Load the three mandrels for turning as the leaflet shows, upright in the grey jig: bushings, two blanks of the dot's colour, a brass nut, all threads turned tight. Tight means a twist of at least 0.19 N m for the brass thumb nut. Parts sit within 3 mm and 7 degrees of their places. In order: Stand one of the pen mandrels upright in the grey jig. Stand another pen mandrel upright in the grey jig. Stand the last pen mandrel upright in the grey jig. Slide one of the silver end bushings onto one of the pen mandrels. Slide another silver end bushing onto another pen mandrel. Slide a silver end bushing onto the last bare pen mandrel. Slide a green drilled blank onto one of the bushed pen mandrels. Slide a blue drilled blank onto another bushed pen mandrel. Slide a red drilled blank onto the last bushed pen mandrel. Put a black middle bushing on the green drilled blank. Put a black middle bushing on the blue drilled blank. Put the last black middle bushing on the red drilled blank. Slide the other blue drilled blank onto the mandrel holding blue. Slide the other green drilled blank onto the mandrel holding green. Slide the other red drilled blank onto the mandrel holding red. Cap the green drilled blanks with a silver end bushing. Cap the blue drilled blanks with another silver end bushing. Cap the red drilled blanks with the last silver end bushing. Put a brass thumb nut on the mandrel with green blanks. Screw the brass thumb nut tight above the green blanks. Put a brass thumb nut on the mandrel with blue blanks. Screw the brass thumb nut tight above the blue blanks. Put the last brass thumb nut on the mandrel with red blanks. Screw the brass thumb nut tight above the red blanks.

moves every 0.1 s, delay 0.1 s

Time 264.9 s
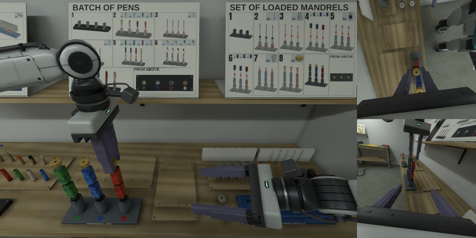C531 R516590318411534529531500595099e626523263 L459578327500600500511500401033e396519287 E504531

L500501500500443500500e501493498
L500500500500443500500
L500499500500443500500
L500500500500443500500e501494498
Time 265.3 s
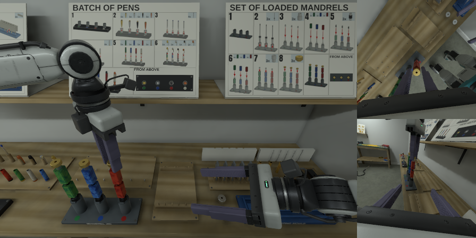C531 R516590318411534529531500595099e626523263 L459578327500600500583500444033e396516286 E504531

L500500500500442499500
L500500500500442499500e501492497
L500500500500443500500
L500500500500443500500
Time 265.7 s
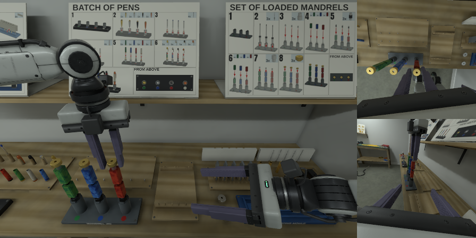C531 R516590318411534529531500595099e626522263 L459578327500600500596500527033e396513285 E504531

L500500500500443500500e502491497
L500500500500443500500
L500499500500443500500
L500500500500443499500e502491496
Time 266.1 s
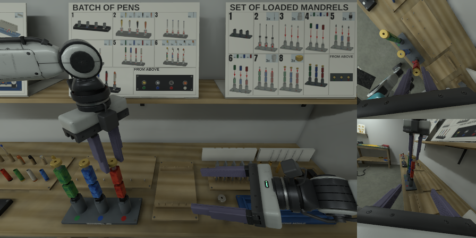C531 R516590318411534529531500595099e626522263 L459578327499600500542500591033e398509285 E504531

L500500500500443499500
L500500499500447500478
L500500500500467500500
hold
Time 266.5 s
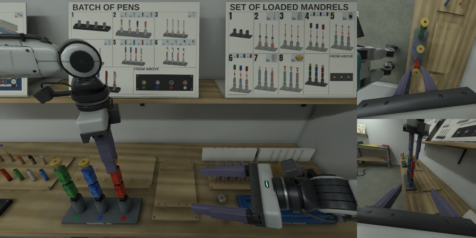C531 R516589318411534529531500595099e626522263 L459578327500600500465500594033e398506283 E504531

L500500500500498500500
L500500500500504500500
L500500500500524500500e500501501
L500500500500546500500
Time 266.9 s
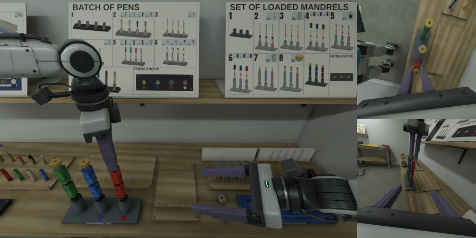C531 R516589318411534529531500595099e626522263 L459578327500600500467500595023e398506283 E504531

L500500500500556500500
L500500500500557500500e498508503
L500500500500557500500
L500500500500557500500
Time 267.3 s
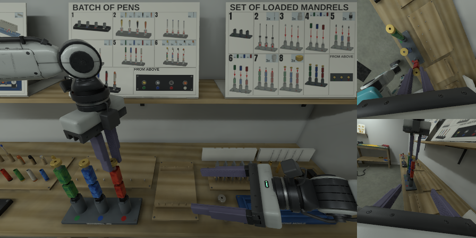C531 R516590318411534529531500595099e626522263 L459578327500600500538500593023e398509284 E504531

L500500500500557500500e498507502
L500500500500557500500
L500500500500557500500
L500500500500557500500e499506502
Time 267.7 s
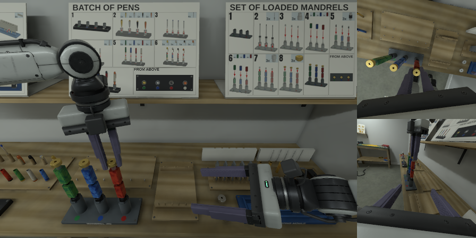C531 R516590318411534529531500595099e626522263 L459578327500600500595500532023e397512285 E504531

L500500500500557500500
L500500500500557500500
L500500500500557500500e500506502
L500500500500557500500
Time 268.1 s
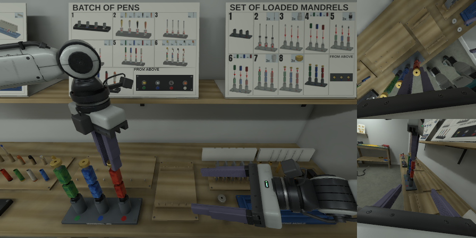C531 R516590318411534529531500595099e626522263 L459578327500600500580500440023e396516286 E504531

L500500499500558500500
L500500500500558500500e500505502
L500500500500557500500
L500500500500557500500
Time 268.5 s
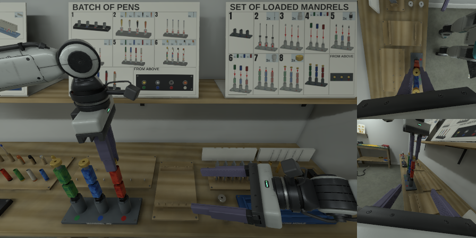C531 R516589318411534529531500595099e626522263 L459578327500600500505500400023e396518287 E504531

L500500500500557500500e501503502
L500500500500557500500
L500500500500557500500
L500500500500557500500
